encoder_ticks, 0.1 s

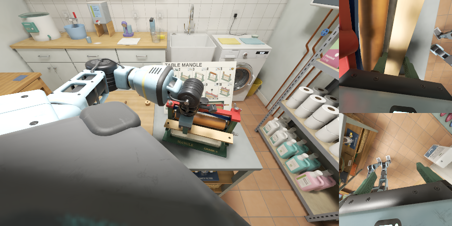R joints 14 116 21 131 121 -85 45, 307 -344 328, -1 0 -100, 0 -100 0, 110. L joints 95 54 -86 121 -107 89 4, 426 247 130, 12 6 -99, -88 -45 -14, 43. Torso joints 474. Base. Head 45 46. Camera 125 57 576, 50 49 -72, 70 -71 0
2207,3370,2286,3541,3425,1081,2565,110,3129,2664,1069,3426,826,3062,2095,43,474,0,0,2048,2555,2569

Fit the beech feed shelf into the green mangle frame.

2207,3370,2286,3541,3425,1081,2566,110,3125,2669,1070,3431,821,3056,2101,34,474,0,0,2048,2553,2570
